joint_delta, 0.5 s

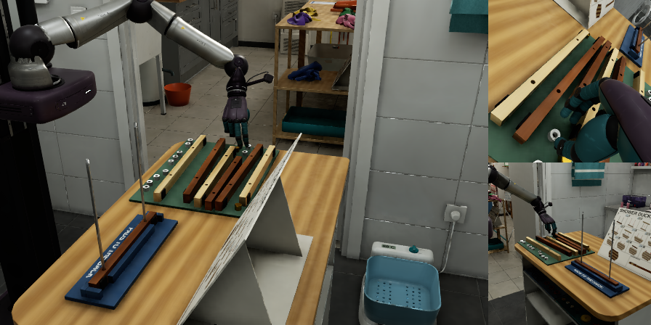R joints -58 78 -48 64 14 60 113, 599 229 58, 11 2 -99, 17 -99 0, 26, tips 15 26 124, 24 67 125, 6 67 125, -10 40 66, -21 39 60. Torso joints 753. Base. Camera 1011 -1160 689, -26 86 -44, 96 28 0

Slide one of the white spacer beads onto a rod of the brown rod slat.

R502505502494500501502499t500500500i499500500m500500500r500500499l501500500 B500500500
